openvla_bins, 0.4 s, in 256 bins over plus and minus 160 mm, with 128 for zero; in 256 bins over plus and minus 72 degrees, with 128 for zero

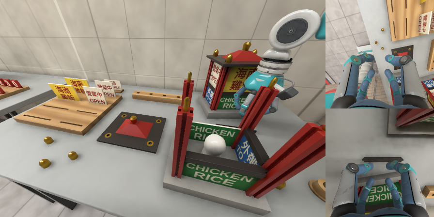R 282 7 359, 0 82 58, -53 -49 69, 41, tips 0 -27 123, 27 0 123, 0 27 123, -27 0 123. L -338 -121 154, 0 82 57, -33 -53 78, 36, tips 0 25 123, 25 0 123, 0 -25 123, -25 0 123. Base. Head 15 35. Camera 307, 0 -82 -57

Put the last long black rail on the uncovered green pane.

127 162 152 128 128 128 82 128 128 128 128 128 128 128 128 128 128 128 128 128 128 128 128 128 128 73 128 128 128 128 128 128 128 128 128 128 128 128 128 128 128 128 128
